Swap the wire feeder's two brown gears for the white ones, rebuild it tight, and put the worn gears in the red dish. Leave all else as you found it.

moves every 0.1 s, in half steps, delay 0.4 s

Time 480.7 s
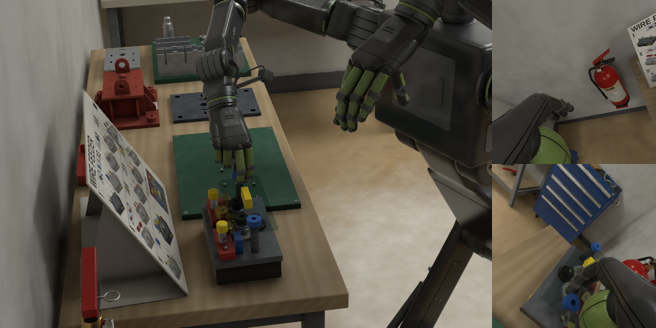C528 R492690602500600499529499404019t515531624i524564625m506565625r490543556l478542551e495622697 L545620520501600501584499554096t515512623i521394624m504394625r487393622l472396602e622605494

R502496501500446500500t500498500i500503500m500502500e482524475
R501498503501414503500t500496500i500504500m500504500
R502498501499396502500
R500498500500388500500t500498500i500501500
R500500500500386500500t500498500i500501500r500498504l500498504
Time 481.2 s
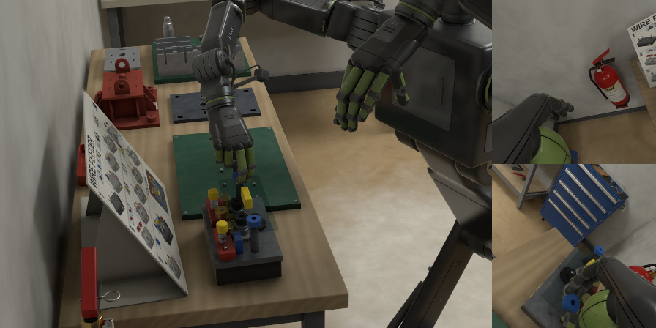C528 R492690602500600499548499412022t515529624i524565625m505567625r490543556l478542551e493624694 L545620520501600501584499554096t515512623i521394624m504394625r487393622l472396602e622605494

R500498500501386503500t500498500i500501500l500499503
R500498500501386503500r500498507l501498506e486490396
R500498500501384503500i500501500r500500504l500500503
R500498500501386503500r500500504l500500503
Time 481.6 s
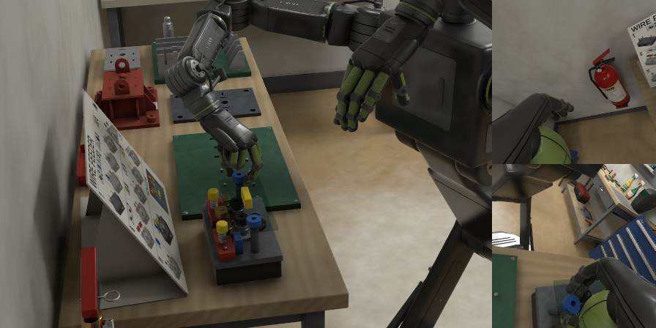C528 R492690603500600498596499473028t515526624i524568625m506569625r490543556l478541552e487628677 L545620520501600501584499554096t515512623i521394624m504394625r487393622l472396602e622605494

R500500500501386503500l500500502e505480424
R498500499500386504500r500500502e512456431
R498498499500384504500r500500502
R500498500501384503500l501500501
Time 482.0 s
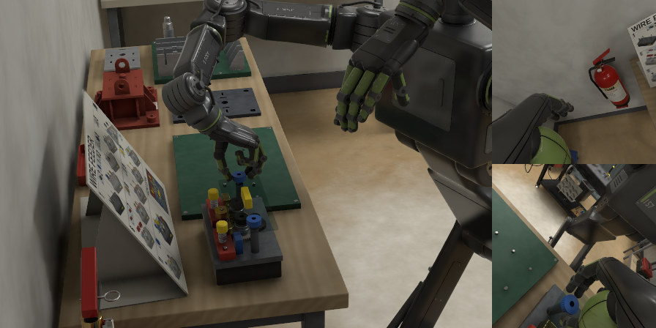C528 R492690602501600497584500554030t515525624i524569625m506569625r490541563l478540557e485626658 L545620520501600501584499554096t515512623i521394624m504394625r487393622l472396602e622605494

R502498501501386503500r500499501
R502498501499386502500l500499501
R502498501499384502500
R502498501499386502500
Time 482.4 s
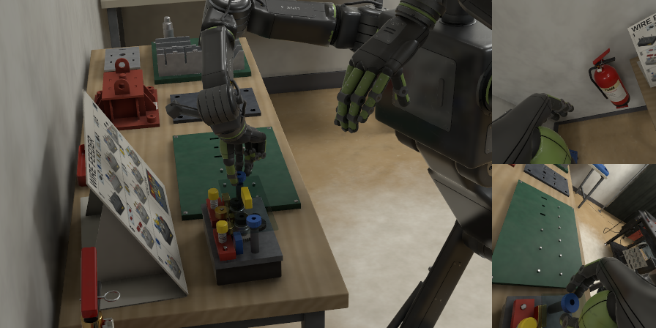C528 R491690602502600498514502599030t515525624i524569625m506569625r490541565l478540559e487620647 L545620520501600501584499554096t515512623i521394624m504394625r487393622l472396602e622605494

R502498501499388502500e501478542
R503498503499386502500l501500500
R503498503499386502500
R503498503499386502500
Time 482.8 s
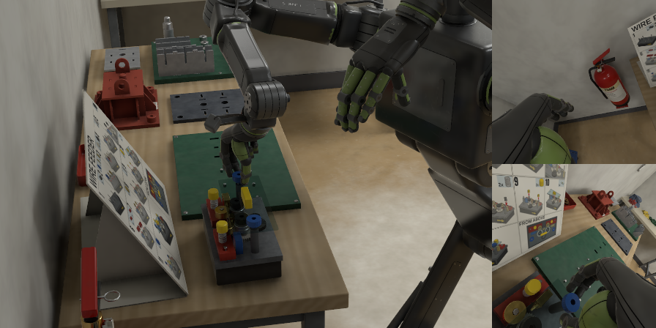C528 R491690601502600499435502576030t515525624i524569625m506569625r490540566l478539560e487617651 L545620520501600501584499554096t515512623i521394624m504394625r487393622l472396602e622605494

R503498503499388502500e513504610
R503498503499388502500
R503498503499390502500
R502498505499400502500
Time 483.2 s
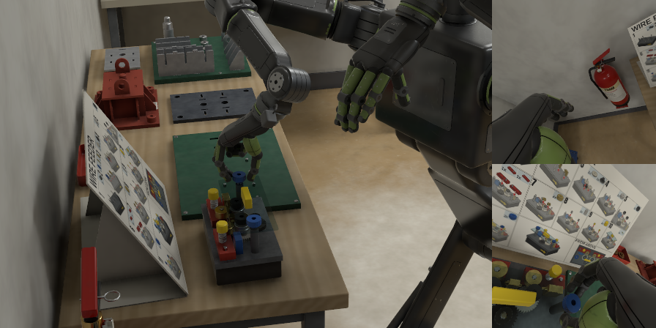C528 R492690601502600500400502501030t515525624i524569625m506569625r490540566l479539560e488614667 L545620520501600501584499554096t515512623i521394624m504394625r487393622l472396602e622605494

R500498504497412501500e531514579
R499498502498422499500
R498498499498448499500
R498498499498480499500
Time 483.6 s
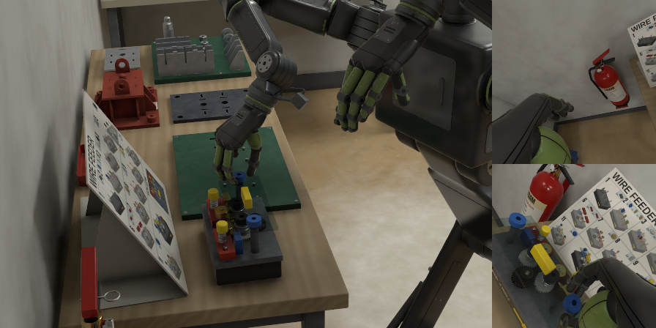C528 R493690602501600501430501429030t515525624i524569625m506569625r490540566l479539560e493618691 L545620520501600501584499554096t515512623i521394624m504394625r487393622l472396602e622605494

hold
hold
hold
hold
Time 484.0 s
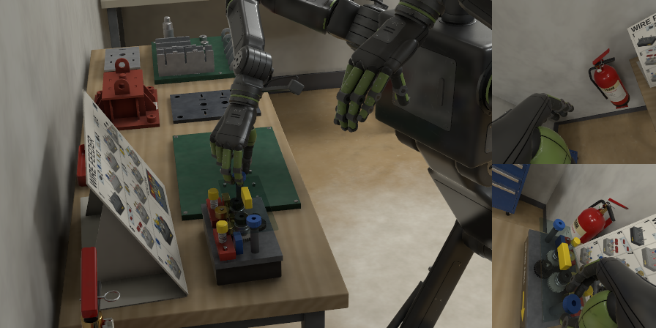C528 R493690602501600500462500408030t515525624i524569625m506569625r490540566l479539560e496618697 L545620520501600501584499554096t515512623i521394624m504394625r487393622l472396602e622605494

hold
R501498503
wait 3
R502500501500504500500t500503500i500496500m501495500
R500500500500508500500
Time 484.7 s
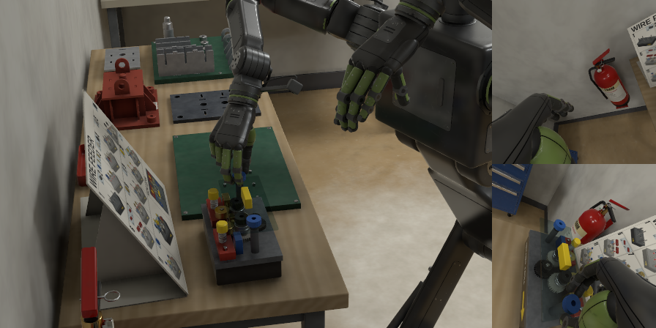C528 R493690602501600500461500408030t515525624i524569625m506569625r490540566l479539560e497619698 L545620520501600501584499554096t515512623i521394624m504394625r487393622l472396602e622605494

R503500499500518500500m500495500e493516495
R503498499500530500500t500502501i500496501m500501500e490526493
R502498501500550500500t500502501
R502498501500568500500t500500501i500497500
R503500499500590500500t502516495i499492497m499490497r500500499l500500499
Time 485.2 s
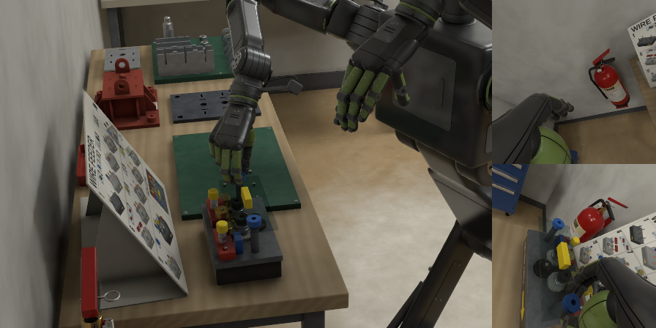C528 R492690602501600500458500409024t515527624i524566625m507566625r490540566l479539560e496620697 L545620520501600501584499554096t515512623i521394624m504394625r487393622l472396602e622605494

R501500498501604498500t504531487i497485494m499482493r500500497l500500497
R498498499501612498500t504533485i497483493m499481492l501500497
R498496499501616498500t503531486m499481492r500500497e480480369
R497496501502618501500t502529487i498485494m499483493r500500497l501501497
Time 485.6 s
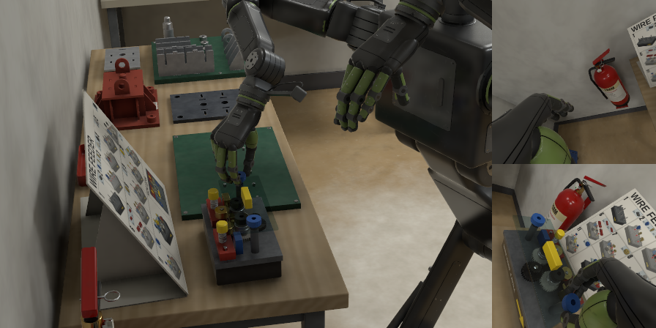C528 R493691602501600500425501434022t515528625i524564626m507567625r490540566l479539560e491621688 L545620520501600501584499554096t515512623i521394624m504394625r487393622l472396602e622605494

R499496502502616501500t502527489i498487496m500484494e500478393
R498496504501618498500t501523491i498489497m501487495r500500497l500500498
R498496504501618498500t501519493i498491497m500488495r500500497l500500498
R500498504501618498500t500515495i498494498m499490496l500500498
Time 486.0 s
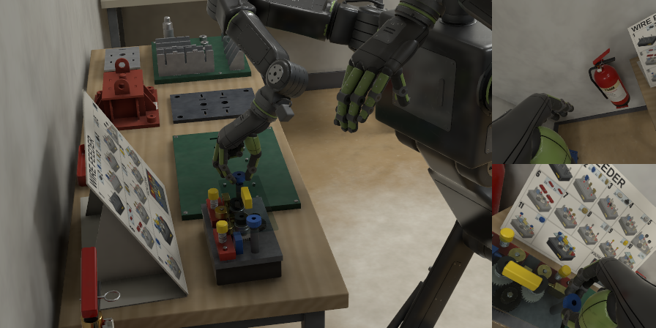C528 R492691601502600499401502511016t516532624i524561625m505564625r490540562l479539556e486619663 L545620520501600501584499554096t515512623i521394624m504394625r487393622l472396602e622605494

R500498504499616497500t500511497i498496498m499492497r500501498l500501498
R500498504499616497500t500509498i499496499m500493498e498516488
R502498505498616499500r499501499l500501499
R503498503500616500500t500514496i499494498m500491497r499501499l500501499
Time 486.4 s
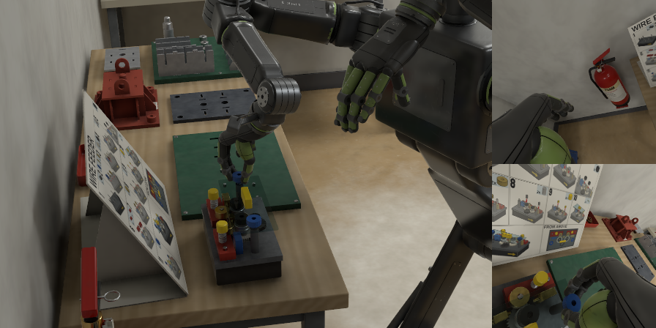C528 R491691602502600499444502583017t515531624i524561625m506565625r491540559l479540553e487620649 L545620520501600501584499554096t515512623i521394624m504394625r487393622l472396602e622605494

R503498503501616498500
R503498503499616497500t500513496r500501499l500501499
R503498503498616499500r500502499e495510561
R503498503498614499500t500509497i499497499m500493497
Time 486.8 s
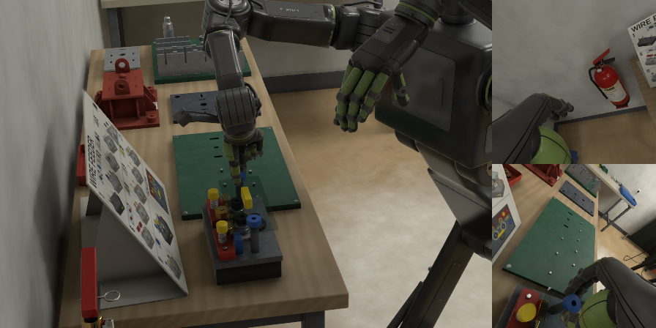C528 R491691602501600498526502597018t515530624i524562625m506565626r490541557l479541552e486624649 L545620520501600501584499554096t515512623i521394624m504394625r487393622l472396602e622605494

R504498502500614500500t500510497
R504498502500616500500t500511497i499496499e510498592
R504498502498616499500t500514496i499495499m499492497
R502498501498616499500t501516495i499494498m499490496
